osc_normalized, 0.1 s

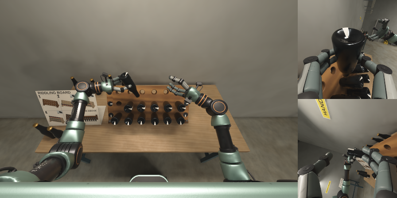R 546 -113 468, 59 80 10, 32 -11 -94, 73, tips 0 -45 146, 12 45 147, -12 45 147. L 612 122 404, 32 -94 -10, -94 -33 11, 47, tips 0 32 145, 12 -31 147, -12 -33 147. Base. Head 0 52. Camera 131 0 862, 62 0 -79, 0 -100 0

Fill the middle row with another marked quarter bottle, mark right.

[0.001, 0.007, 0.000, 0.022, 0.024, 0.026, -0.17, 0.000, 0.000, 0.000, 0.000, 0.000, 0.000, 0.000, 0.000, 0.000, -0.041, 0.060, -0.052, 0.101, -0.170, -0.047, 0.49, 0.000, 0.000, 0.000, 0.000, 0.000, 0.000, 0.000, 0.000, 0.000, 0.000, 0.000, 0.000, 0.000, 0.000]
